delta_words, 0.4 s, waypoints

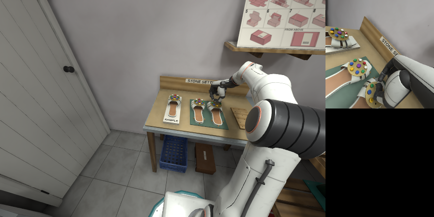R 371 459 646, 0 100 0, -21 0 98, 0, tips 24 50 155, 26 77 157, 9 63 92, -15 60 82, -31 58 74. Base. Camera 1364, 0 64 77, 100 0 0

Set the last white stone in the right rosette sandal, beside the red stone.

R left 3 down 9t501504498i501496498m500499501r500500500l501500500
